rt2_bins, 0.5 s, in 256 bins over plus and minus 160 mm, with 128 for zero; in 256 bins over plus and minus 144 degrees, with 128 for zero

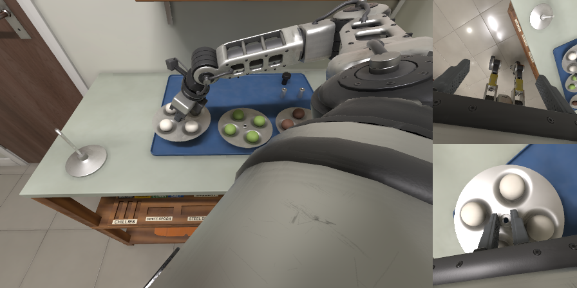R 442 -321 80, 46 10 -88, 22 -98 0, 20. L 461 108 434, 0 0 -100, 0 -100 0, 110. Base. Head -51 52. Camera 87 -59 480, 39 -48 -79, -78 -63 0

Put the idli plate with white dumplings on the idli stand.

0 157 181 190 128 128 128 255 128 128 128 128 128 128 0 128 128 128 128 128
